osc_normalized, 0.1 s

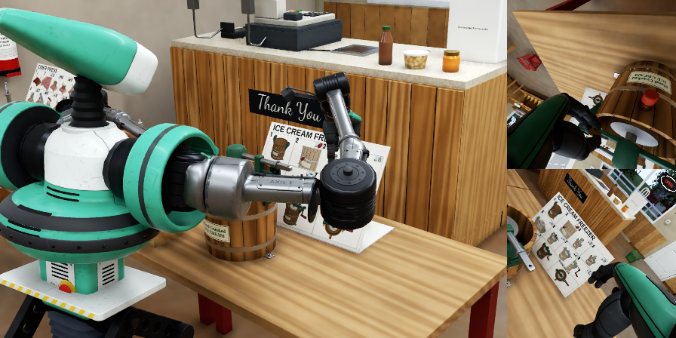R 521 -302 333, 4 2 -100, 98 21 5, 71, tips 14 4 124, 24 89 126, 6 90 126, -10 41 67, -21 39 59. L 419 -39 272, 95 20 -23, 1 73 69, 6, tips 15 -35 124, 24 -55 126, 6 -58 125, -10 -43 55, -22 -42 51. Base. Camera -757 -897 846, 78 51 -36, 53 -85 -4

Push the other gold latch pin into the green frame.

[0.000, 0.000, 0.000, 0.000, 0.000, 0.000, -0.47, 0.000, 0.000, 0.000, 0.000, 0.000, 0.000, 0.000, 0.000, 0.000, 0.000, 0.000, 0.000, 0.000, 0.000, 0.000, -0.004, -0.085, -0.037, -0.002, -0.076, -0.145, 1.00, 0.000, 0.000, 0.000, 0.000, 0.000, 0.000, 0.000, 0.000, 0.000, 0.000, 0.000, 0.000, 0.000, 0.000, 0.000, 0.000, 0.000, 0.000]
